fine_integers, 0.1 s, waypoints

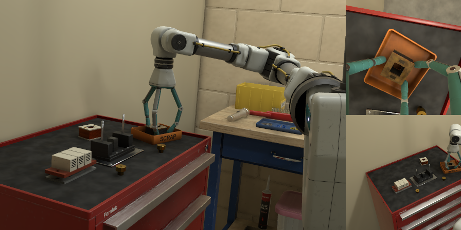R 492 -441 27, 0 0 -100, -85 53 0, 60, tips 0 -49 199, 25 18 199, -25 18 199. Base. Camera 154 866 392, 22 -95 -22, -97 -24 7
49216,-44118,2730,-15186,27480,-13,6049,0,-4914,19914,2477,1751,19868,-2479,1770,19868,0,0,0

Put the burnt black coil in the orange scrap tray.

49209,-44098,2855,-15185,27479,-15,9016,0,-5629,19914,4146,2518,19922,-4145,2490,19923,86,18,3
